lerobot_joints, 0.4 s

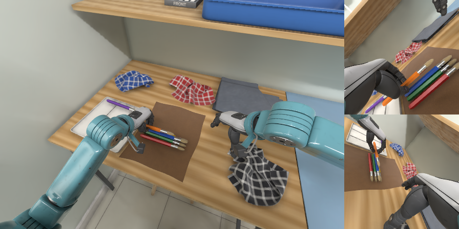R joints 64 44 -67 128 42 -78 49, 450 -110 902, 0 0 -100, 88 47 0, 96, tips 15 -12 123, 21 106 124, 4 106 125. L joints 15 19 -20 123 8 -69 16, 501 157 845, 27 -6 -96, -93 23 -28, 8, tips 15 -36 124, 21 -59 125, 4 -59 125. Torso joints 271. Base. Head 9 49. Camera 159 12 1323, 65 10 -75, 15 -99 0
{"right_j1.pos": 64.3, "right_j2.pos": 44.5, "right_j3.pos": -66.8, "right_j4.pos": 128.4, "right_j5.pos": 41.6, "right_j6.pos": -77.6, "right_j7.pos": 48.8, "right_grip.pos": 100, "right_thumb_x.pos": 15.1, "right_thumb_y.pos": -12.1, "right_thumb_z.pos": 123.1, "right_index_x.pos": 21.2, "right_index_y.pos": 105.7, "right_index_z.pos": 124.2, "right_middle_x.pos": 4.0, "right_middle_y.pos": 106.4, "right_middle_z.pos": 125.3, "left_j1.pos": 14.6, "left_j2.pos": 18.8, "left_j3.pos": -19.6, "left_j4.pos": 123.4, "left_j5.pos": 8.1, "left_j6.pos": -69.3, "left_j7.pos": 15.8, "left_grip.pos": 8, "left_thumb_x.pos": 14.8, "left_thumb_y.pos": -35.7, "left_thumb_z.pos": 124.0, "left_index_x.pos": 21.1, "left_index_y.pos": -58.7, "left_index_z.pos": 125.1, "left_middle_x.pos": 3.9, "left_middle_y.pos": -58.8, "left_middle_z.pos": 125.0, "t1.pos": 271.2, "forward.pos": 0.0, "left.pos": 0.0, "turn_left.pos": 0.0, "pan.pos": 8.7, "tilt.pos": 48.8}

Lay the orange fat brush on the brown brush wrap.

{"right_j1.pos": 64.3, "right_j2.pos": 44.4, "right_j3.pos": -66.8, "right_j4.pos": 128.4, "right_j5.pos": 41.6, "right_j6.pos": -77.6, "right_j7.pos": 48.8, "right_grip.pos": 100, "right_thumb_x.pos": 15.0, "right_thumb_y.pos": -12.0, "right_thumb_z.pos": 123.1, "right_index_x.pos": 21.2, "right_index_y.pos": 105.6, "right_index_z.pos": 124.3, "right_middle_x.pos": 4.0, "right_middle_y.pos": 106.3, "right_middle_z.pos": 125.3, "left_j1.pos": 11.3, "left_j2.pos": 13.1, "left_j3.pos": -25.4, "left_j4.pos": 123.7, "left_j5.pos": -2.2, "left_j6.pos": -67.6, "left_j7.pos": 18.5, "left_grip.pos": 0, "left_thumb_x.pos": 17.0, "left_thumb_y.pos": -53.6, "left_thumb_z.pos": 117.4, "left_index_x.pos": 20.3, "left_index_y.pos": -46.7, "left_index_z.pos": 120.4, "left_middle_x.pos": 4.3, "left_middle_y.pos": -52.8, "left_middle_z.pos": 122.3, "t1.pos": 271.3, "forward.pos": 0.1, "left.pos": -0.1, "turn_left.pos": 0.0, "pan.pos": 8.7, "tilt.pos": 48.8}
